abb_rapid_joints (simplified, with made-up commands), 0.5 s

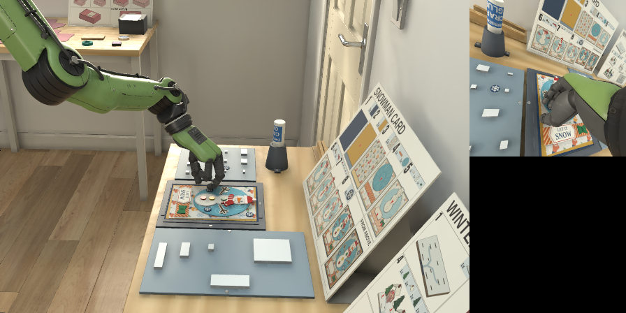R joints -4 36 71 -70 99, 343 -539 23, 4 2 -100, -11 -99 -2, 20, tips 15 29 125, 24 65 126, 7 64 124, -10 40 66. Torso joints 854. Base. Camera -663 -1015 645, 83 33 -45, 38 -92 2
MoveAbsJ [-3.8,35.6,71.1,-70.2,98.7], v10, fine, tool0;
g_MoveTo 20.4;
Set_thumb [14.6,28.7,125.0];
Set_index [24.1,64.6,125.8];
Set_middle [6.5,63.5,124.4];
Set_ring [-9.7,40.1,66.0];
Set_torso [854.1];
Set_base [0.0,0.0,0.0];

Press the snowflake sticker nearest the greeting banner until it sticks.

MoveAbsJ [-3.6,35.3,70.4,-69.6,98.6], v10, fine, tool0;
g_MoveTo 20.1;
Set_thumb [14.6,29.6,124.1];
Set_index [24.0,65.2,125.8];
Set_middle [6.5,65.0,125.4];
Set_ring [-9.7,40.1,66.1];
